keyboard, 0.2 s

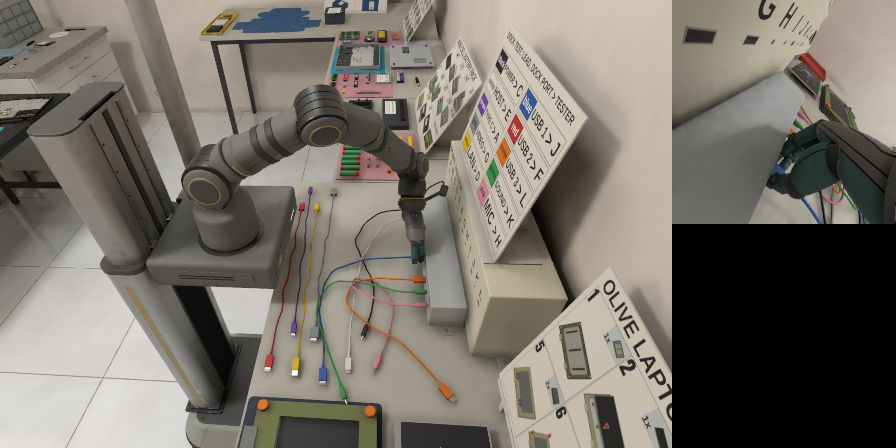R 160 731 683, 6 100 -3, -13 -2 -99, 12, tips 11 27 105, 21 51 106, 6 52 105. Base. Camera 776, -4 67 74, 100 5 0

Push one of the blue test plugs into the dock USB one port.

> z2 thumb 0 -2 0 index -1 1 0 middle 0 2 0
